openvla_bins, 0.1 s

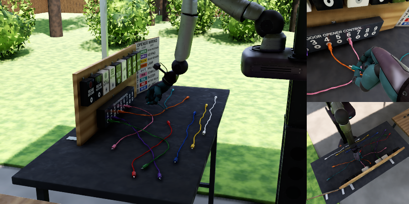R -16 17 1829, -30 95 -9, -55 -10 83, 1, tips 18 34 107, 18 55 109, 6 45 62, -11 43 56, -22 42 51. Base. Camera 645, 0 -95 -31

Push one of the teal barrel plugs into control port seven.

127 128 132 125 142 131 0 128 128 128 128 128 128 128 128 128 128 128 128 128 128 128 128 128 128
